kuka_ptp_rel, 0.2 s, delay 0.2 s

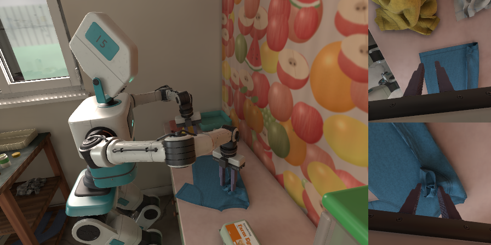R joints 103 32 -115 83 -77 74 9, 530 -193 36, 0 0 -100, 61 -79 0, 42. L joints 85 30 -77 111 82 -98 -20, 434 87 107, 14 -2 -99, 98 -15 14, 28. Torso joints 220. Base. Camera 279 -899 701, 10 90 -43, 99 -15 -8

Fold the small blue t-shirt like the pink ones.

R: GRIP(32.2)
